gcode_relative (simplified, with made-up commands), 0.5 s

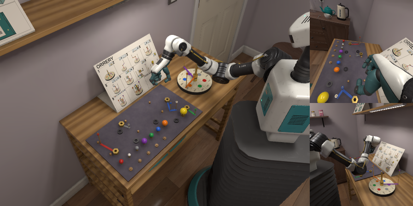R 504 -258 993, -18 33 -93, 88 48 0, 23, tips 17 21 107, 17 73 108, 6 44 74, -10 40 66, -21 39 60. Base. Camera 447 685 1902, 6 -66 -75, -100 -10 0

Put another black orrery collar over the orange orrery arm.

G91 G1 X-0.1 Y-0.2 Z0.0 A0.0 B0.0 C0.0 S22.5
M100 (base) 8.9 17.3 7.4
